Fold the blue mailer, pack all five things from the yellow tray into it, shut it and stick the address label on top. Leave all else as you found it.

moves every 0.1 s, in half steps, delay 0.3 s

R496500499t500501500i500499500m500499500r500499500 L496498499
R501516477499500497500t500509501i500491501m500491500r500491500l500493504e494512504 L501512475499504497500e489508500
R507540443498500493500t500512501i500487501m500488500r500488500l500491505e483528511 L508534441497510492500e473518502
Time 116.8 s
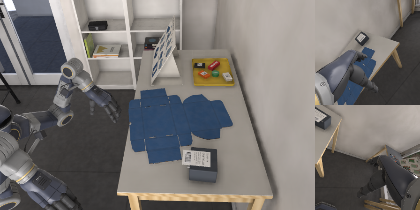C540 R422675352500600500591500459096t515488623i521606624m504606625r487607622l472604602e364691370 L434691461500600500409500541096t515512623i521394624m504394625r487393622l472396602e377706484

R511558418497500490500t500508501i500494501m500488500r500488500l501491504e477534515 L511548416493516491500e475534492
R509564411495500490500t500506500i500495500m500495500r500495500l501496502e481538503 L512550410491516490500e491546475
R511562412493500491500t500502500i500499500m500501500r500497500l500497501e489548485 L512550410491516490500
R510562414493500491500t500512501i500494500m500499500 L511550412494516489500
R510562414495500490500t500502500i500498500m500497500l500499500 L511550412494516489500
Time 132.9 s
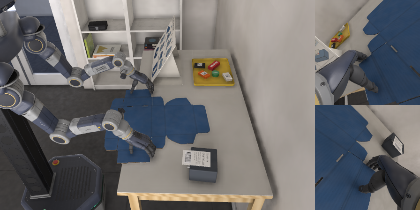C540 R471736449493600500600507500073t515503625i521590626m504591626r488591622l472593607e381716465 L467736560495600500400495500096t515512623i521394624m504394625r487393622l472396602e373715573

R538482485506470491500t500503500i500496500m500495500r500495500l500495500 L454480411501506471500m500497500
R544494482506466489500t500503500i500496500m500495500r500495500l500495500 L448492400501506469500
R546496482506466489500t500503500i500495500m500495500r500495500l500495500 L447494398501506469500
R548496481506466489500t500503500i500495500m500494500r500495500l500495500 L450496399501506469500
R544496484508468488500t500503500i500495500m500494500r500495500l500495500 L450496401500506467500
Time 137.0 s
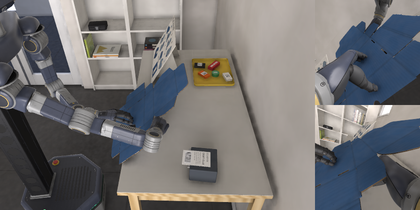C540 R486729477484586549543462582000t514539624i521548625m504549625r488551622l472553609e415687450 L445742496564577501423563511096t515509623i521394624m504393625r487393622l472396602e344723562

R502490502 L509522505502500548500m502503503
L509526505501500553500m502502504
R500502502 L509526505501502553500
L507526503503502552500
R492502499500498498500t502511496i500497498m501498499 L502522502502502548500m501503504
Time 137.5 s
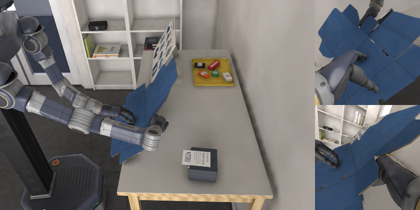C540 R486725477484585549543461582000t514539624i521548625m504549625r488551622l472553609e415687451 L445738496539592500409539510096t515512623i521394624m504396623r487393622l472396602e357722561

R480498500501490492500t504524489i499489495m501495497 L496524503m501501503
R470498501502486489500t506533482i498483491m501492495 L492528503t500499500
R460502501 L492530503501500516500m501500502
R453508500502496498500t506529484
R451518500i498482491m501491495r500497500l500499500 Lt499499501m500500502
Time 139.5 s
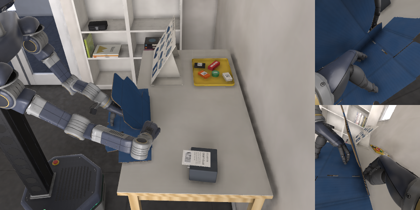C540 R478727466493587549540458581000t513545623i521552626m504551626r488550622l472552609e407697452 L446738496509600499401509511096t515512623i521394624m504393625r487393622l472396602e371717558

R516506487498512486500t503506498i499494498m501498499r500504500l500502500
Rt503507498m500497498r500504500l500504500 Lt501498500m500503502
Rt503508497m500497498
Rt503509497i499492497 Lt501497500
Rt503509497 Lt501495501
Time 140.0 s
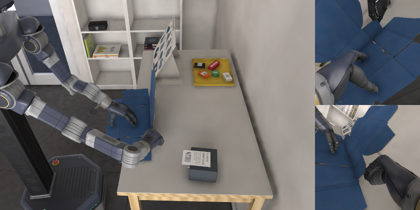C540 R485729457516588545548454574000t513544623i521551625m504550626r488548622l472549609e404701452 L446738496509600499401509511096t515512623i521394624m504393625r487393622l472396602e371717558

Rt503510496i499491496m501496498
R500502502t503506498i499493497m500497498
R501504504t502499500i500498499m500499499 Lm499504502
Rt502498500
hold
Rt501500500
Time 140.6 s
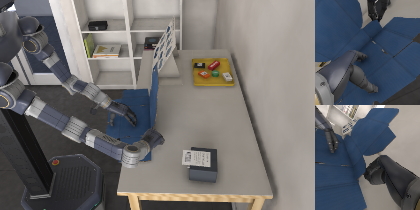C540 R485729457516588544548454574000t513545623i521551626m504551626r488551622l472553609e404701453 L446738496509600499401509511096t515512622i521394624m504393625r487393622l472396602e371717558

Rt501500500m500499500 Lm500505502
Ri500498500
Lt502496501
hold
Ri500498499
Lm500506502
hold
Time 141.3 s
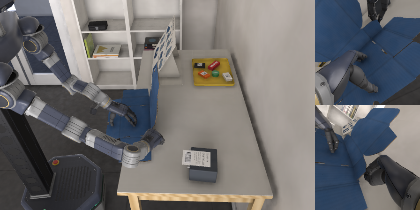C540 R485730457516588545548454574000t514543623i522552626m504550626r488551622l472553609e404701453 L446738496509600499401509511096t515512622i521394624m504393625r487393622l472396602e371717558

Lm500506503
hold
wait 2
R502500500
Lm500506502
R500500500 Lm500507502
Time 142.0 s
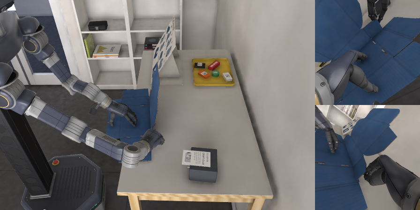C540 R485730457516588545548454574000t514543623i522551626m504550626r488551622l472553609e404701453 L446738496509600499401509511096t515512622i521394624m504393625r487393622l472396602e371717558

hold
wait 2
R476498512503502485500
R451496523505506471500
R443492532498506468500
R446486540493504473500
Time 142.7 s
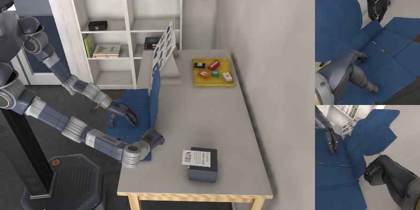C540 R485730457516588545548454574000t514543623i522551626m504550626r488551622l472553609e404701453 L446738496509600499401509511096t515512622i521394624m504393625r487393622l472396602e371717558

R454486551492504477500
R466490559492504479500 Lm499507503
R479494565493504481500
R491498567493504481500
R505506562493502481500 Lt501496501
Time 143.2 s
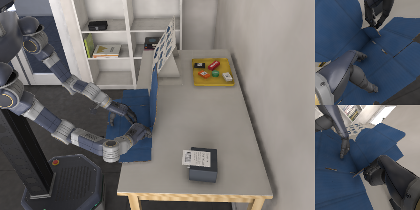C540 R473727466540582541538444574000t514543623i522551626m504550626r488551622l472553609e383715463 L446738496509600500401509511096t515511622i521394624m504393625r487393622l472396602e371717558

R513508552493502485500 Lm500508502
R508506531496502490500
R497498507 L494524503
R477484484500500500500 L494510503
R461472474 L494492503
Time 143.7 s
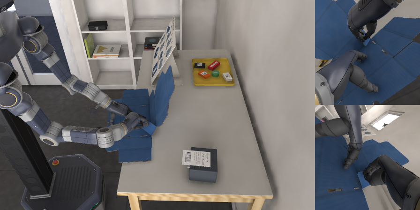C540 R472726482555576534531444577000t514543623i522551626m504550626r488551622l472553609e369720466 L446738496509600499401509511096t515511622i521394624m504393625r487393622l472396602e371717558

R470480481 L496468501
R487490494 L496450501m499506501
L496460501t499501501m500496499
Lt499503500m500494498
R498500500 Lt499504499m500494498
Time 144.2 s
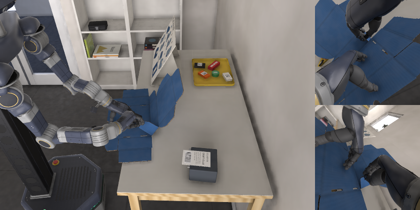C540 R466723480556576533531444577000t514543623i522551626m504550625r488551622l472553609e364722464 L446735496505600500401505511096t516508623i521394624m504400627r487393622l472396602e374716557

Lm500497499
Lt500501500
hold
R498500500 L498500502
hold
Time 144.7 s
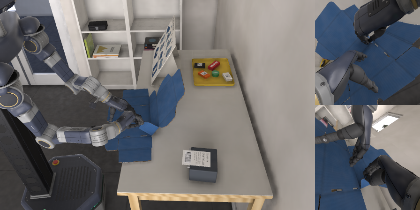C540 R466722480556576533531444577000t514543623i522551626m504550625r488551622l472553609e364722464 L445730496504600500401504511096t515512623i521394624m504394625r487393622l472396602e376715556

hold
hold
R495480495t501496501i500503501m500503501r499504501l499504501 L476496527496510489500t500490501i500508501m500508500r500508500l500506503
R492462487t500479503i502520503m499519502r499518503l496516503 L454492551492520475500t500487501i500512501m500512500r500512500l500509505
R490454488t500461502i501538502m499539502r499534502l498534500e522492510 L445488558489522471500t500486501i500513500m500512500r500512500
R490456488t500460500i500538499m501537499r500534499l502536496e524492512 L447488558491522471500t500498501i500501500m500499500r500505500
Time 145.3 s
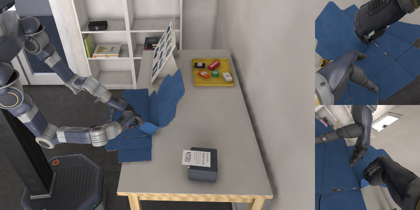C540 R466722480556576533531444577000t514543623i522551626m504550625r488551622l472553609e364722464 L445730496504600500401504511096t515512623i521394624m504394625r487393622l472396602e376715556

R492460489498498502500i498524497m501522498r501522498l502521496 L449488556491524471500t500488500i500505501m500501500r500503500l501503501
R495466493495498505500i498511497m501511497r501512498l503511496 L451488555491524471500t500503498i500502500m500504500r500503500l501503501
R496476503489496508500t501497499i499504499m500505499r501507499l501505498 L451488555491522471500t500501499m500505500
R496488513486492513500t501500500i499501499r500505499 L453494555491522471500t500501500i500501500m500501500r500501500
R500498520483490517500 L461508545491522473500t500482500i500509501m500505500
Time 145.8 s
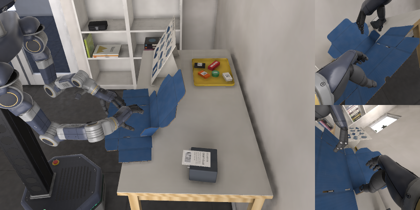C540 R464711476556576533530444577076t514500625i522593627m504591626r487589623l471592608e370720466 L433727510527595488409530529078t515498626i521406626m504403625r488406622l472405607e338724561

R501504526481490520500 L472522535490520475500t500497500i500502500m500501500
R501506528479488520500 L480538524488520480500t500491500i500505500m500504500
R501506526479488518500 L486554513488520480500t500509499i500494499m500499500
R501506526480486516500 L493554505489516482500
R499508529480482516500 L501534504492508487500t500508499m500498500
